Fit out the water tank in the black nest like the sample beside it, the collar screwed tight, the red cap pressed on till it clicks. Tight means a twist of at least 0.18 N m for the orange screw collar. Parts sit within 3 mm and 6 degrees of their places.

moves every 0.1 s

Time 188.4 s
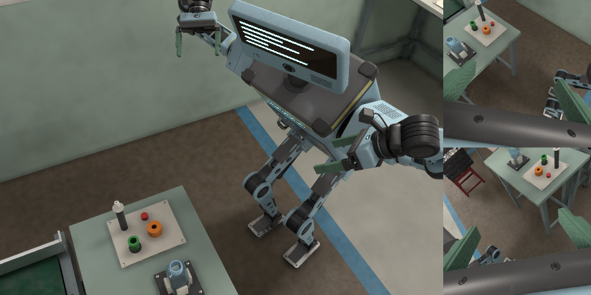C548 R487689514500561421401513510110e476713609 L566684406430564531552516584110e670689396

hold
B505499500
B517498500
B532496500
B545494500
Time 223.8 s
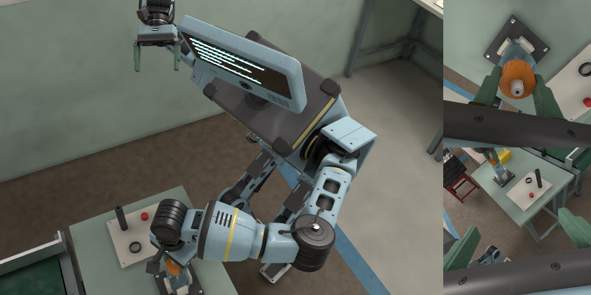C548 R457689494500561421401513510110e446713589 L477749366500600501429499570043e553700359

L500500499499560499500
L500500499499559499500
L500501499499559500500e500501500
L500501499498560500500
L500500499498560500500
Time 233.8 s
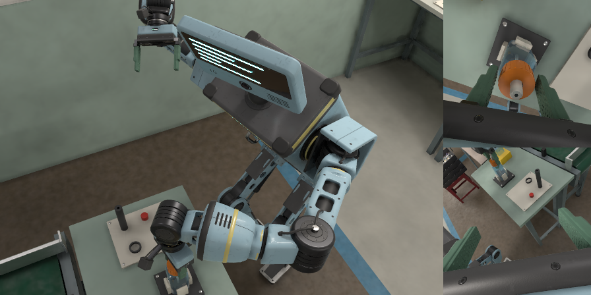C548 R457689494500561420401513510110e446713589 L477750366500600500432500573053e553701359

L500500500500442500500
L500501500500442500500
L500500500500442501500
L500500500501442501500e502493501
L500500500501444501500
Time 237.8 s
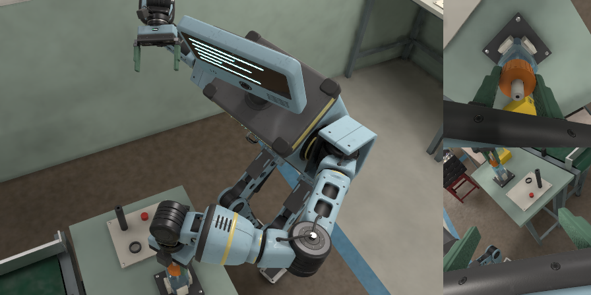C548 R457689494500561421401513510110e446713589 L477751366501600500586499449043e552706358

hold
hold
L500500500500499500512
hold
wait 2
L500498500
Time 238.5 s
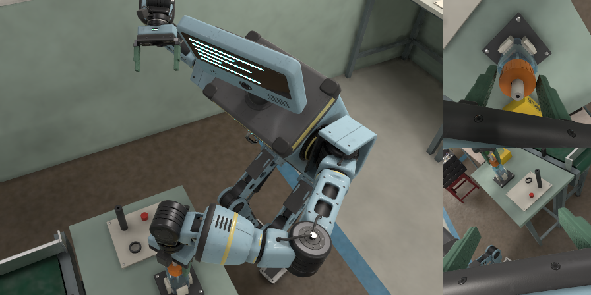C548 R457689494500561421401513510110e446713589 L477751366501600500587499450055e552706358

L500487500
L500475502501498500500
L497467509504491502500
L493467518508482505500
L489476527513472508500
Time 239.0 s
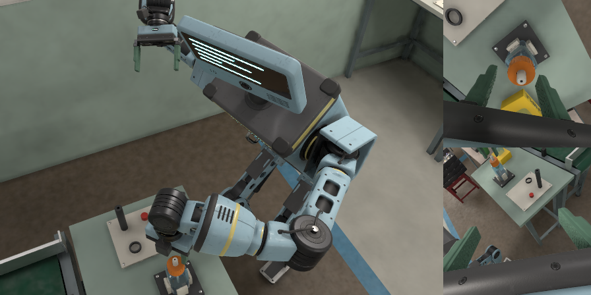C548 R457689494500561421401513510110e446713589 L475738370497600506593505463055e551701360

L486488533516466509500
L484494534518463509500e509505494
L483494534518463510500e512504494
L483496534518462510500
L483500534518463510500
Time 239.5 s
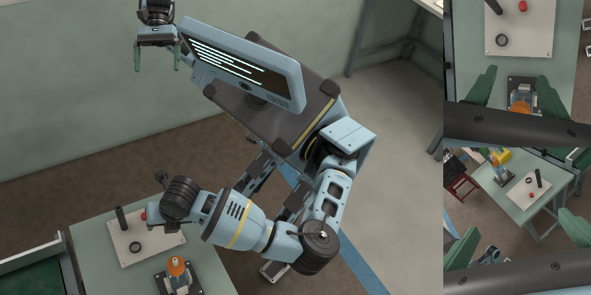C548 R457689494500561421401513510110e446713589 L466733388468592524591523534055e555703357

L483507533517464510500
L483513532516465510500
L483521532515467510500
L483528531515469509500e492524501
L484534529514472508500e484533505
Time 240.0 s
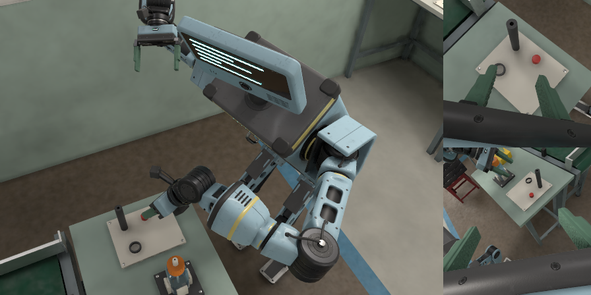C548 R457689494500561420401513510110e446712589 L457742405439577518548517586055e555711356

L485537527513475507500
L487539525511477507500
L488539524510479506500
L489534520509483505500
L492527515507486504500
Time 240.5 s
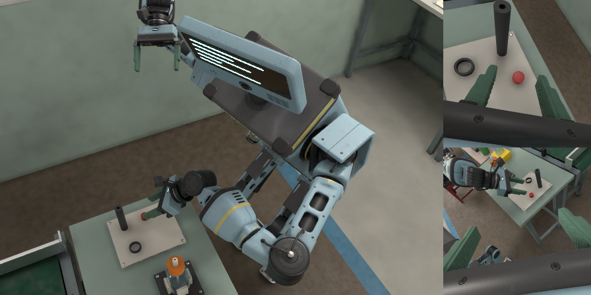C548 R457689494500561421401513510110e446712589 L450763419427568505509502600055e545731362

L495516508504491503500
L498506503
L500501500
hold
L500500500500500500484
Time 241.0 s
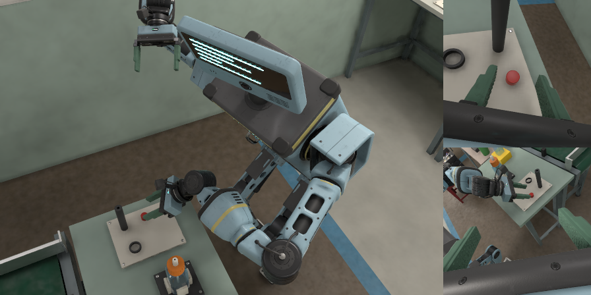C548 R457689494500561421401513510110e446713589 L449767421425566501501499600055e543736365

L496507500
L491517499e497506504
L489522499
L490521499
L494514499499500500500
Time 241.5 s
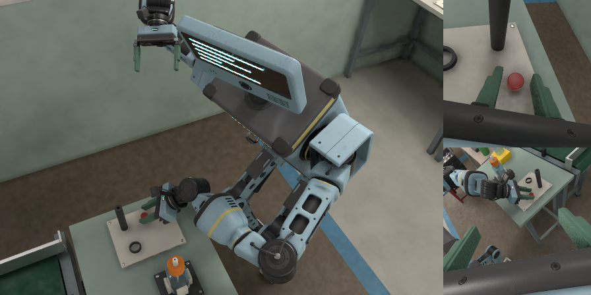C548 R457689494500561421401513510110e446713589 L445776420425566501501499600039e542740367

L498506500
hold
L500500500
L500500500500500500461
hold
hold
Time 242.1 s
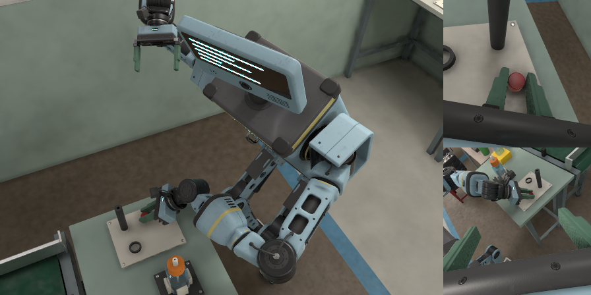C548 R457689494500561421401513510110e446713589 L444777420425566500501500600024e541740367

hold
hold
L501491499
L502479497500499500500
L508469490500497500500e504480491
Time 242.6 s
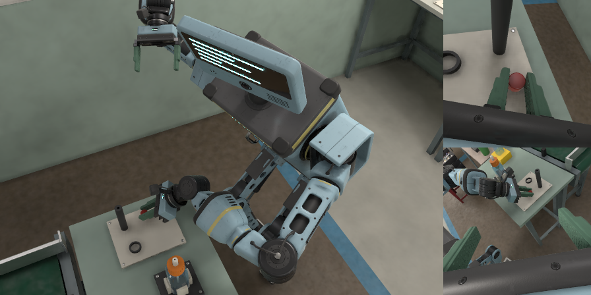C548 R457689494500561421401513510110e446713589 L445771419425566500499500600022e541738367

L515463480500494500500e510475487
L520462473500492500500
L523464470500491500500
L524467468500490499500
L525468467500490499500e524480486
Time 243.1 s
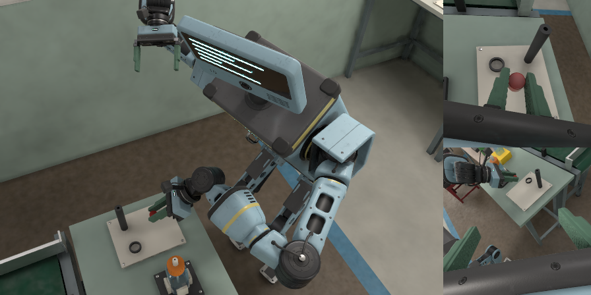C548 R457689494500561420401513510110e446713589 L457751404426566488484500599022e551727359

L526471465500490500500e528481486
L527474463500490500500e532484486
L528479461500491500500e533487489
L530481460500491500500e538490489
L530483460500491500500e539491491
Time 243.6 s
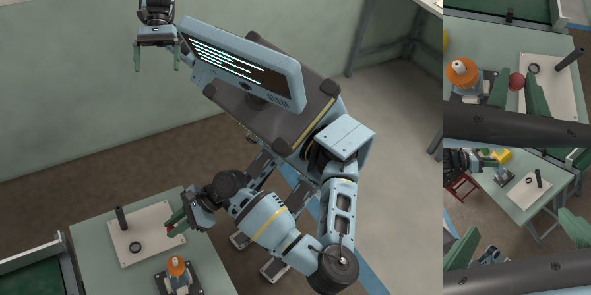C548 R457689494500561420401513510110e446713589 L472738383429566475467499594022e569719352

L530485461500491499500e537491494
L526488467500493499500e533494496
L519491474500495500500e526496498
L511495484500496500500
L505497493
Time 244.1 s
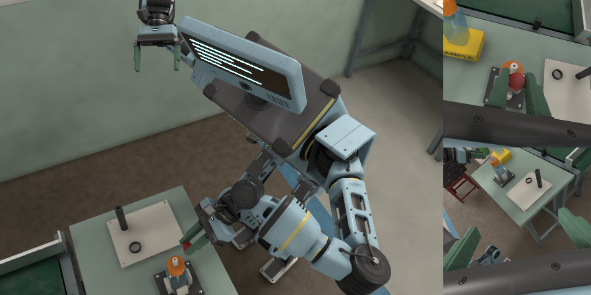C548 R457689494500561421401513510110e446713589 L483733370432566468457499590022e584716350

L501499498
hold
hold
L491501496
L483503492
L480505491
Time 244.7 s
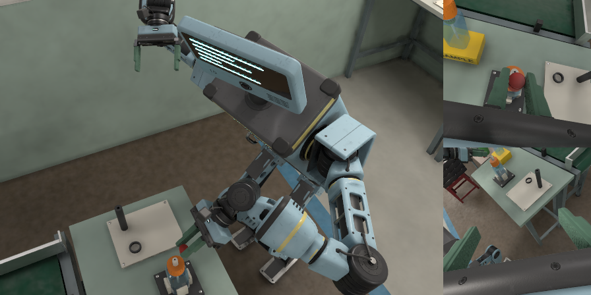C548 R457689494500561421401513510110e446713589 L480733368432566468457499590022e582716350

L482505492
L488507495
L495510498
L499511499
L500511500
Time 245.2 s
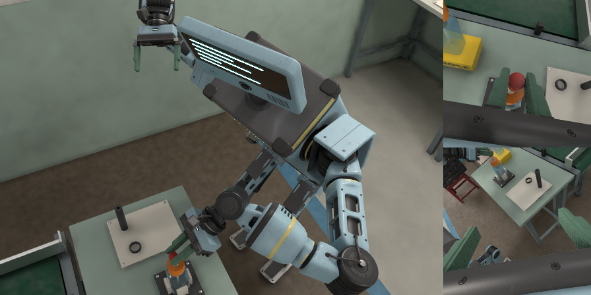C548 R457689494500561421401513510110e446712589 L474738365432566468457500590022e579719351

L500511500
L500514500
L500518500
L500520500501500498500
Le501500500
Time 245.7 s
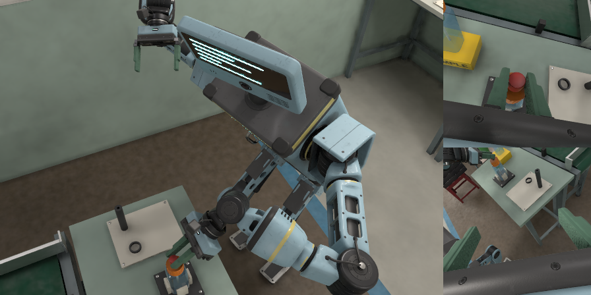C548 R457689494500561420401513510110e446713589 L474742365431565467457500590022e580722351

hold
L499506500
L499502500
hold
hold
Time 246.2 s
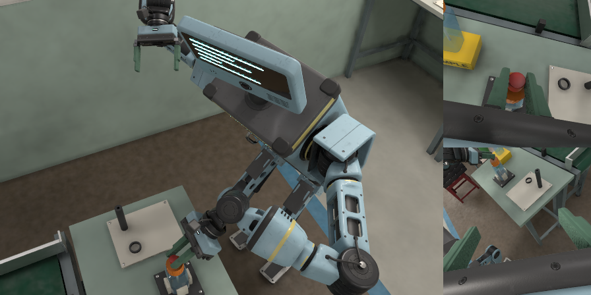C548 R457689494500561421401513510110e446713589 L474741365432565467457500590022e579721350

L500502500
hold
L500500500500500500500
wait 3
L500500500500500500520
hold
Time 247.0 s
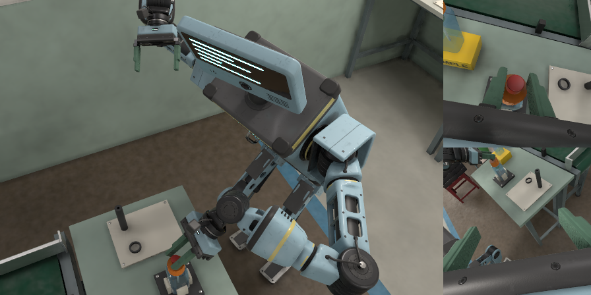C548 R457689494500561421401513510110e446713589 L474741365431565467457500590036e580721350

hold
L500500500
L500499500
L502490501501500499500
L505476502
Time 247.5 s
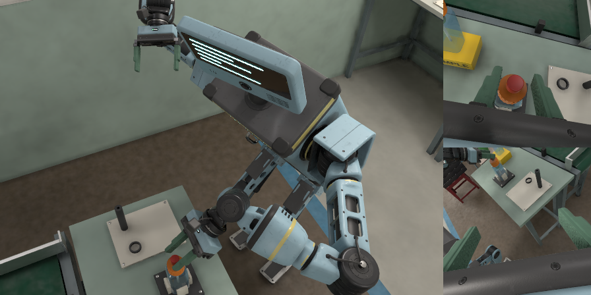C548 R457689494500561421401513510110e446713589 L475738365432566468457499590042e579720350

L506461503500500499500
L507452504
L506455503e497476501
L505465502e499481501
L503480501e498490501
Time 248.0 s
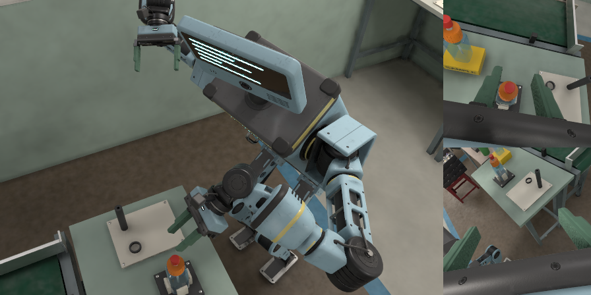C548 R457689494500561420401513510110e446713589 L478718367432566468457500590042e578709351

Le500497500
hold
hold
hold
hold
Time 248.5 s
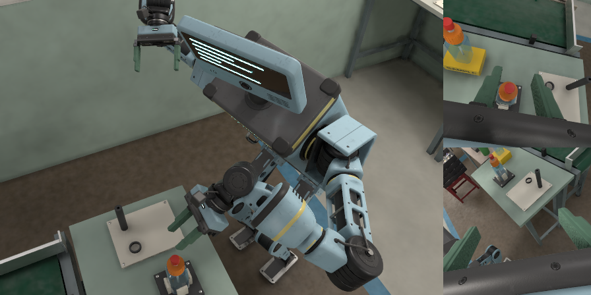C548 R457689494500561421401513510110e446713589 L478716367432566468457500590042e578708351

hold
hold
hold
hold
hold
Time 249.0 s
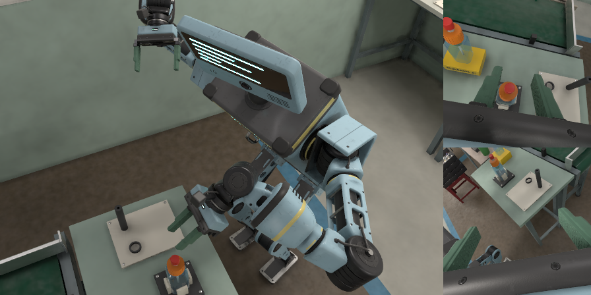C548 R457689494500561421401513510110e446713589 L478716367432566468457500590042e578708351

done
